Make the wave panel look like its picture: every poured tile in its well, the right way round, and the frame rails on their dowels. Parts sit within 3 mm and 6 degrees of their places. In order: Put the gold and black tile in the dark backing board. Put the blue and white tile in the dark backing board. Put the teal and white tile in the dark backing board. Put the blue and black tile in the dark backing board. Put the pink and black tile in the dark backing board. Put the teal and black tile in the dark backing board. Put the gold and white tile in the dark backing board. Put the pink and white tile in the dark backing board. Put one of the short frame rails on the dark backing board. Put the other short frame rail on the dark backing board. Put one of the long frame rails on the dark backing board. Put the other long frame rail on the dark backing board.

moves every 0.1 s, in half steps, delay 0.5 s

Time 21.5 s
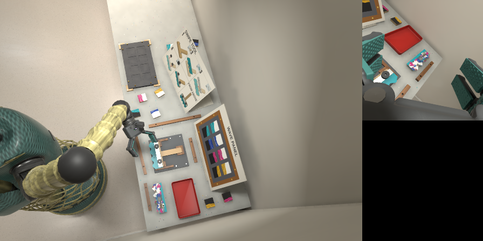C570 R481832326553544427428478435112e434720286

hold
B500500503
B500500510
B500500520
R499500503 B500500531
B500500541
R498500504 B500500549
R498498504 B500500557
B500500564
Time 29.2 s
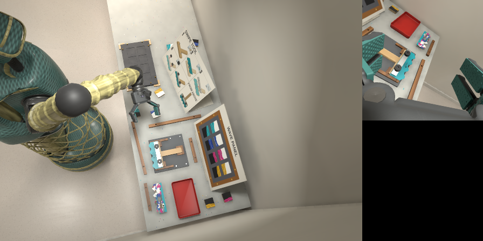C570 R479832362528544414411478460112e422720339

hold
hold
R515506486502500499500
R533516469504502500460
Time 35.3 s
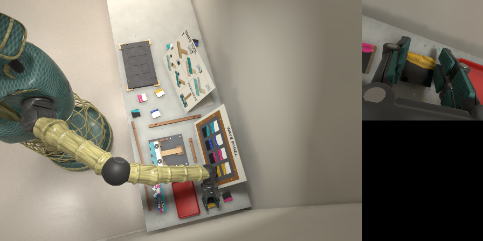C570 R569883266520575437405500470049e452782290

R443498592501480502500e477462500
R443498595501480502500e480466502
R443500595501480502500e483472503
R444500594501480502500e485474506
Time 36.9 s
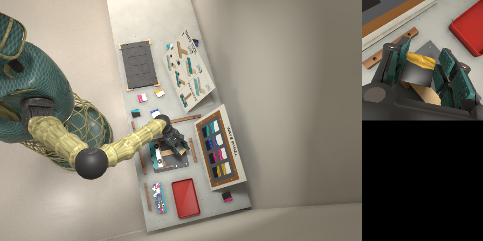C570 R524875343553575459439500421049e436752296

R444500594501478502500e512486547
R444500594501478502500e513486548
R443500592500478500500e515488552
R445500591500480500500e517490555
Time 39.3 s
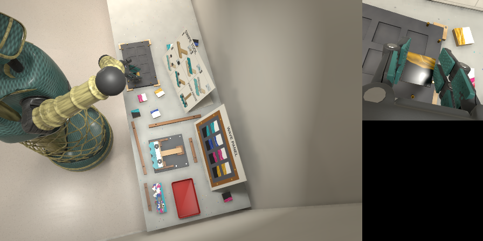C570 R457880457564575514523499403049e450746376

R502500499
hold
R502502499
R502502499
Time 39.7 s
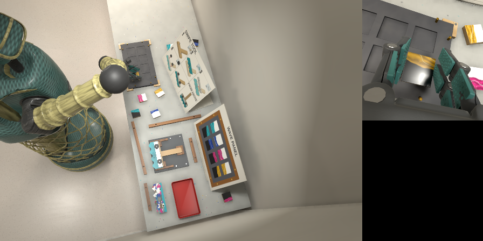C570 R457883458564575516523501403049e451748377

hold
hold
hold
R502506503
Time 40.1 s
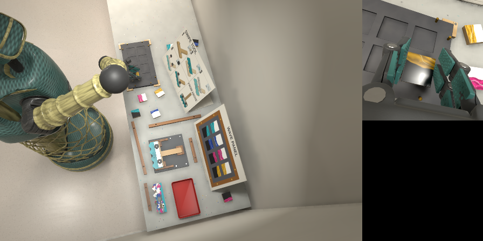C570 R457883457564575516523501403049e451748377

R505512504
R502514503
R501510502
R500508500
R500510500
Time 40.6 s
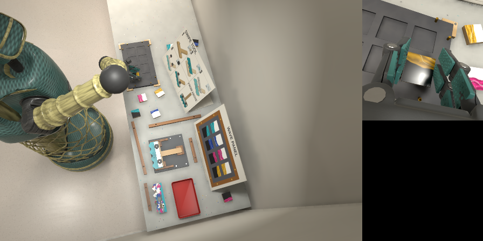C570 R457884457564575516523501403049e451748377

R498510501
R498508501
R500506500
R500504500
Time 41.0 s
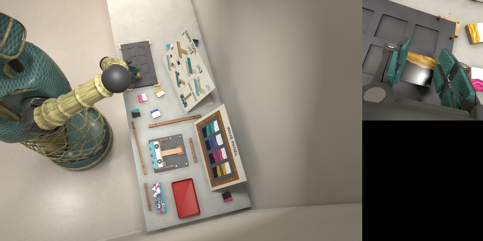C570 R458886458564575516523500403049e452750379

R500502500
hold
hold
hold
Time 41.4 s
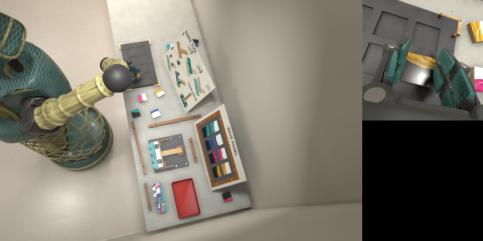C570 R458889458564575516523500403049e453752380

hold
R498500501
hold
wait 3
R500502500500500500510
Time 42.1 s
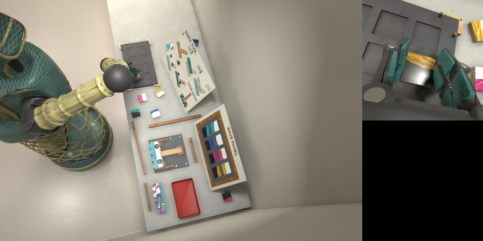C570 R458889458564575516523500403049e453752380

R500502500500500500506e504506500
Re504506500
hold
R498498501
R500480500
R502460496500504500515
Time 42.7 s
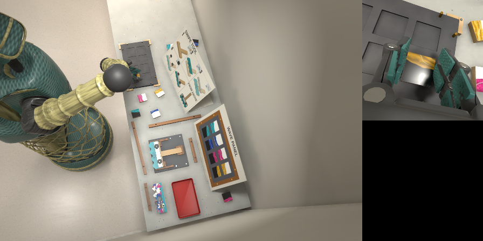C570 R458889458564575516523500403059e454752380

R511454479500514500500e482468469
R521462462498524501500e486474464
R529478450498532501500e491484470
R531488447500536500500e496492477
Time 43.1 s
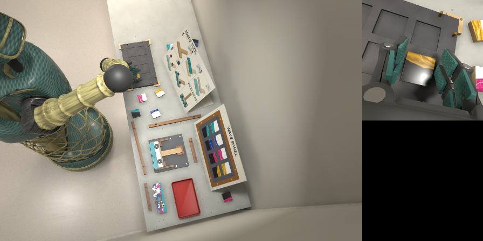C570 R458889458564575516523500403055e453751379

R529496448498536501500e500498481
R530498445499536503500e504502479
R530500445501538502500e505502481
R530502445500538500500e505502481
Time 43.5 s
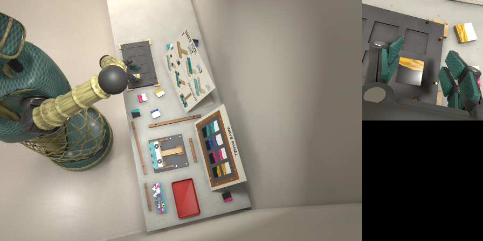C570 R461880452565575507511500401070e450745372

R528500446498536501500e505504481
R529500448498536501500e506504475
R530500445498536501500e506506475
R528500446498536501500e506506475
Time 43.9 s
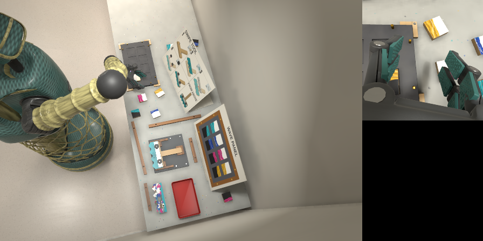C570 R468879438563577488480501402070e450745367

R529498448500536500500e507506473
R529500448501536502500e506508471
R528500446501536502500e506508471
R528500446500536500500e508510470
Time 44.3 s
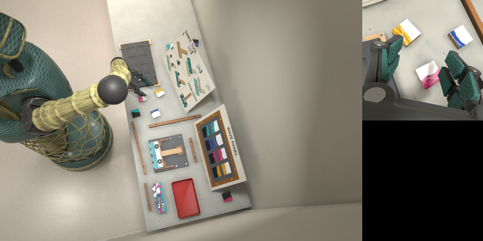C570 R475879426557577471454500411070e451746361

R529502448500536500500e508512470
R527504451500534500500e507512473
R525506452500532500500e508512474
R522510459500528500500e510516478
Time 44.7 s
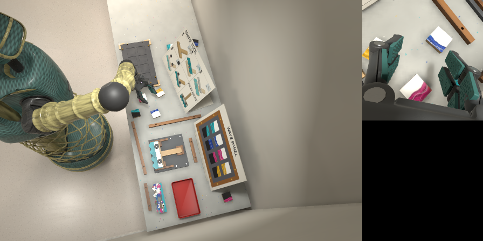C570 R480879416547578459434500425070e453748354

R516516472500520500500
R510520485500512500500
R501512495
R499504498
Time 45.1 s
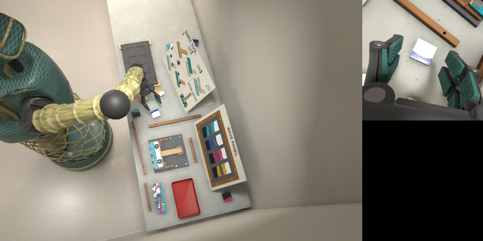C570 R487880403533578447415500447070e454750348

hold
hold
hold
R503514493
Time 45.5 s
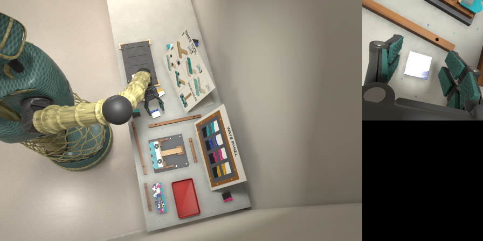C570 R489884398527579444410500456070e456753346

R506530487
R506536490
R502530496e515522505
R498518501
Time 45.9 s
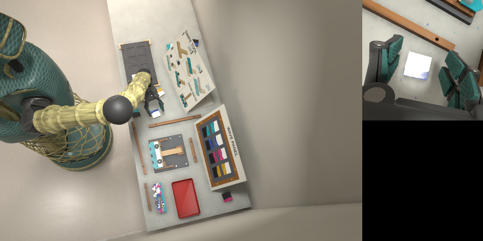C570 R489884398527579445410500456070e456753346

R498508501
R500502500
hold
R500498500500500500470
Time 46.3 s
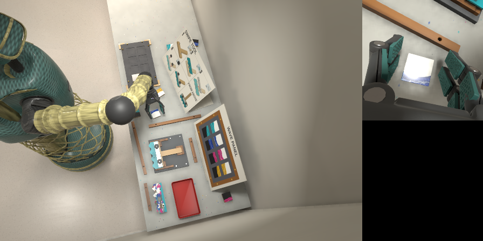C570 R490891396527578444410500456070e459757347

hold
hold
hold
hold
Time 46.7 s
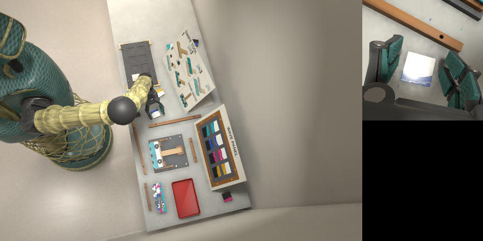C570 R490892396527579444410500456070e459758347

hold
R499478503
R498456508500498500500
R492438530500488500500e476466498
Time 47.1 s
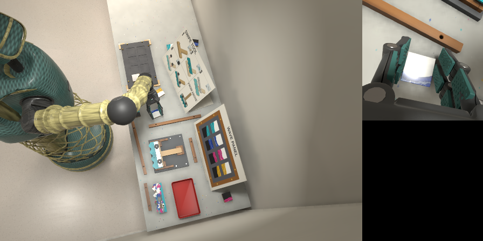C570 R490891396527579444410500456049e459758347

R486436555500478500500e477466512
R481452574498472501500e481472535
R478472588498466501500e489480551
R477488595500462500500e494490557
R477496595502462499500e497496558
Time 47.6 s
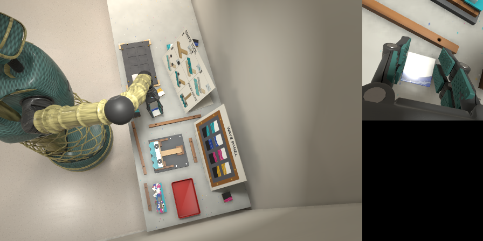C570 R489881401531579447413501451049e456753346

R477502595502462499500e497500558
R476502596502462499500e496500556
R476500596500462500500e496500551
R474500597501460502500e496502551
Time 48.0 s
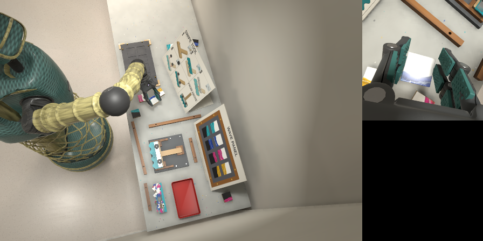C570 R485876417542578454426499433049e453748356

R476500596503460501500e494504548
R476500596502462499500e495506547
R475500599500460500500e495508547
R477500598501460502500e496508544
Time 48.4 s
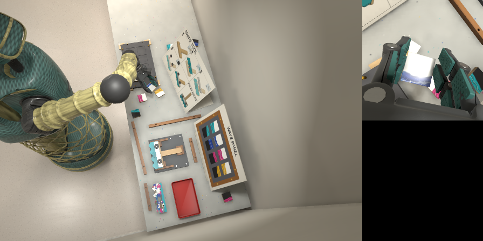C570 R480876438553578467448500414049e452748369

R476500596503462501500e497510541
R476502596503462501500e496512540
R476506593502462499500e498514539
R477510591502462499500e500518539
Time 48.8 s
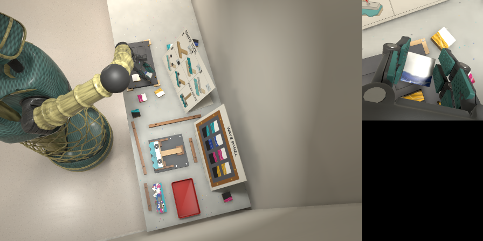C570 R475876460560578484475499403049e451749381

R480520580501468502500e504524537
R483532566501474502500e507530535
R491536540503482501500
R497534514
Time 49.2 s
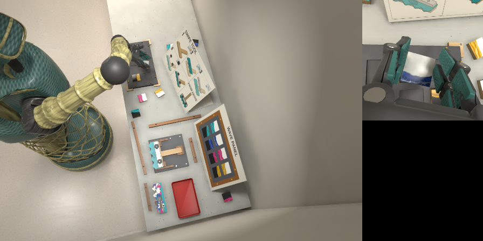C570 R469877483562578504507499400049e450752390

R500520500
hold
hold
hold
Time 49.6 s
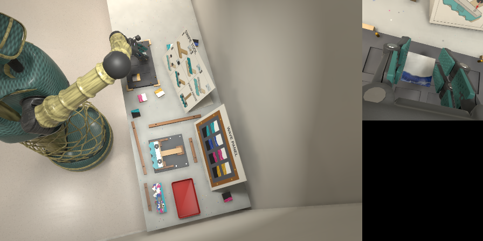C570 R467882495560579514523499403049e451757398

R502506499
R502512499
R500514500
R500510500
R500506500
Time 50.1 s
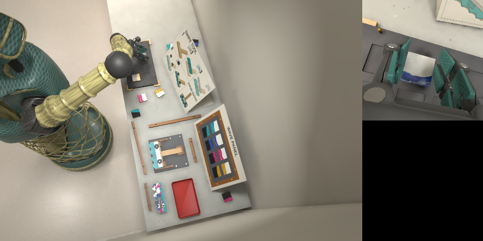C570 R467885495560579515523500403049e452758399

R500506500
R500506500e505508501
R500504500e505508501
R500504500e503506501
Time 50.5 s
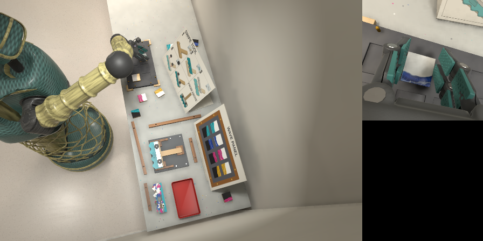C570 R467887495560579515523500403049e452760400

hold
hold
hold
R500504500500500500510
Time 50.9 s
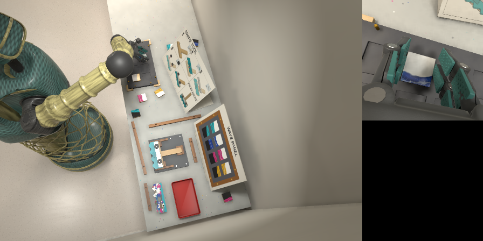C570 R467888495560579514523500403049e453761401

R500504500500500500506
R501502502
hold
R500490500
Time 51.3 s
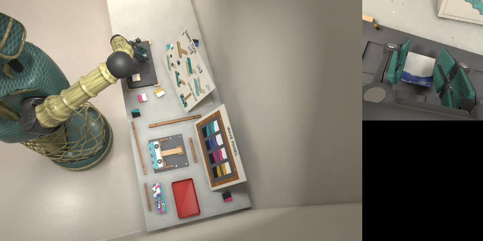C570 R467888495560579514523500403050e453761400

R500472500
R516460511e494482485
R540458528e498492492
R562470542501500497504e502504503
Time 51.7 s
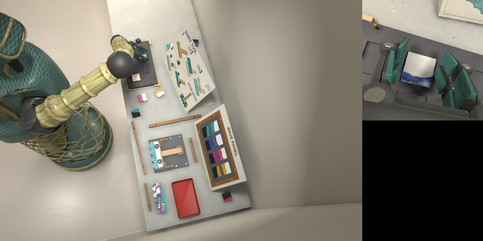C570 R467889495560579514523500403055e453761401

R575484551e505518516
R577494554501502497500e509528523
R580496557e509534527
R581500554502500496500e509536527
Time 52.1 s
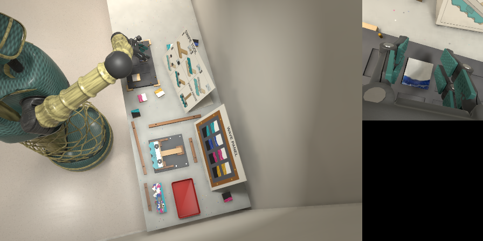C570 R471882498560578514523500403055e452758399

R580504552501500495500e510540529
R574506546e509540527
R569510538502500496500e509538523
R556516523e511536514
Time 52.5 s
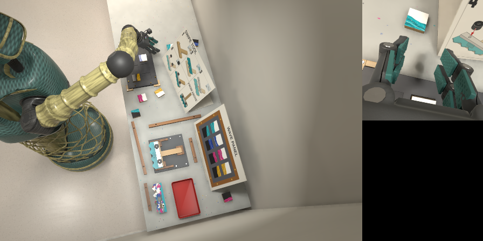C570 R490879510562577514522500402058e453763403

R535518505
R516516495
hold
hold
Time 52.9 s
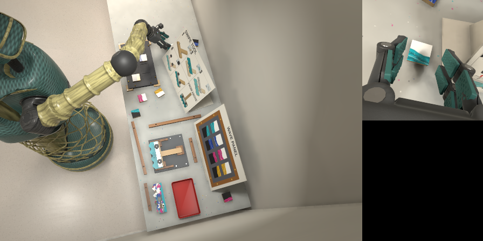C570 R505881519563576514522500402059e456772409

hold
hold
R507516500500502500500
R513532502
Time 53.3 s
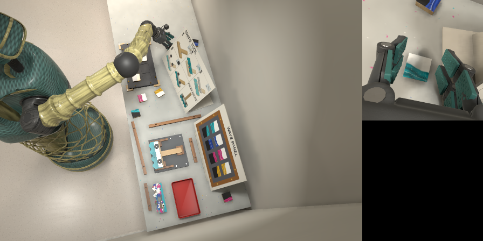C570 R510883519564576514522500402059e457776409

R510538501
R504530500e508522505
R500516500
R500506500
hold
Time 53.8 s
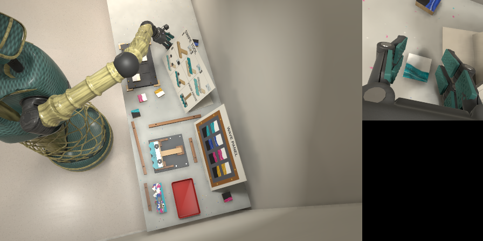C570 R511887519564576514521500402059e457778411

hold
R499500498500500500481
hold
hold
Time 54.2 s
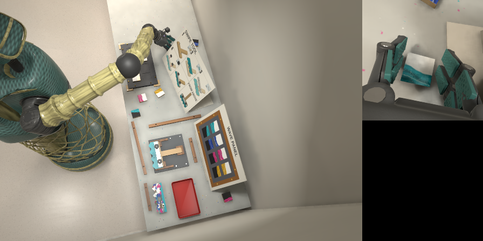C570 R512891519564575514521500402059e458781412

hold
hold
hold
hold
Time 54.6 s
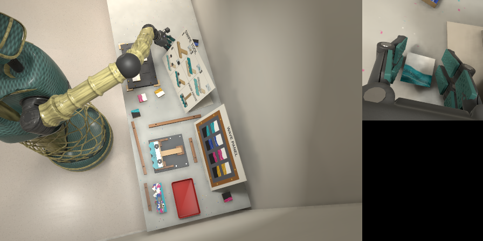C570 R512891519564575514521500402049e458781411

hold
R498480504
R493458509
R471442506e486462492
R444442501e482454490
R420458492e479450492
R405476485500498500500e476452495
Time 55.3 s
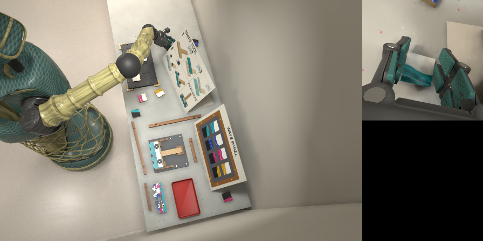C570 R512890519564575514521500402049e458780411

R399490479e477458497
R397498475e478464502
R399504474498500501500e478468506
R402508477e478476511
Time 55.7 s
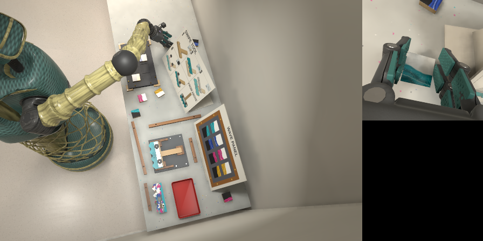C570 R500879519564575514521501402049e454770410

R411516479498500501500e482486513
R427526483498498501500e487496517
R456532489e494506517
R484530496e502514515
